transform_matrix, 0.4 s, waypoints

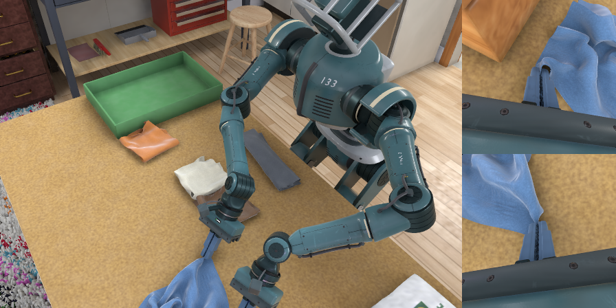R 588 196 17, 56 15 -81, 27 -96 0, 3. L 616 402 17, 63 22 -75, 34 -94 1, 2. Base. Camera 871 787 999, -37 -62 -69, -86 51 1
right matrix: 0.782 0.267 0.563 0.588 0.220 -0.964 0.153 0.196 0.583 0.004 -0.812 0.017; gripper: 0.003
left matrix: 0.701 0.338 0.628 0.616 0.257 -0.941 0.220 0.402 0.666 0.007 -0.746 0.017; gripper: 0.002
base: 0.000 0.000 0.000

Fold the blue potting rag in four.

right matrix: 0.784 0.269 0.559 0.587 0.220 -0.963 0.155 0.199 0.580 0.001 -0.814 0.015; gripper: 0.005
left matrix: 0.701 0.339 0.627 0.616 0.258 -0.941 0.221 0.403 0.665 0.007 -0.747 0.017; gripper: 0.004
